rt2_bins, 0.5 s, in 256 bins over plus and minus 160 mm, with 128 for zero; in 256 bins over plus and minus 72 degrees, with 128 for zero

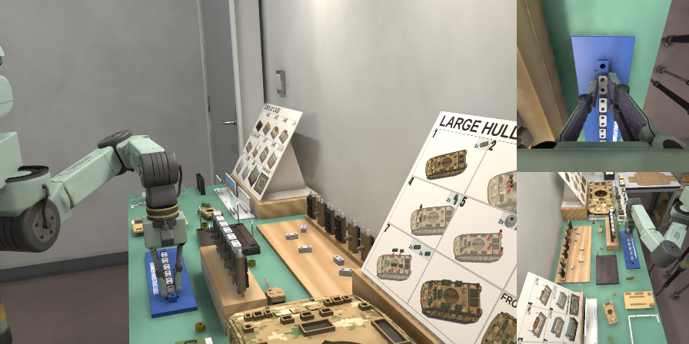R 502 -63 833, 0 0 -100, -100 1 0, 15. Base. Camera 459 -1035 1275, 24 95 -22, 96 -26 -6

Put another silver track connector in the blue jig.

0 127 128 137 128 128 128 209 128 128 128
